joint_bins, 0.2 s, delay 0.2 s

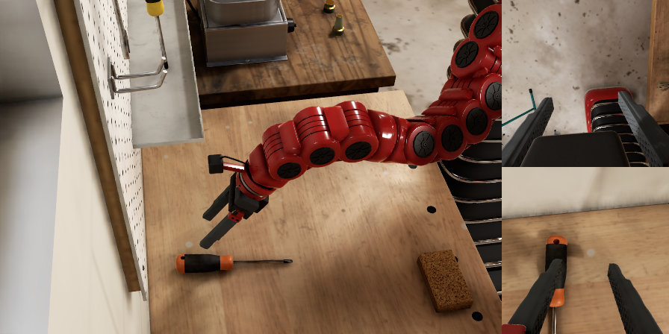R joints 97 11 -24 19 -47 -27 -166, 236 -780 941, -5 -56 -83, -98 18 -7, 56. L joints 48 34 -31 6 13 -40 19, 655 169 1148, 0 0 -100, 0 -100 0, 80. Torso joints 772. Camera 956 -811 1895, -67 10 -74, 15 99 0

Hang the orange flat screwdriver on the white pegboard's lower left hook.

122 126 128 129 124 130 125 179 128 128 128 128 128 128 128 255 128
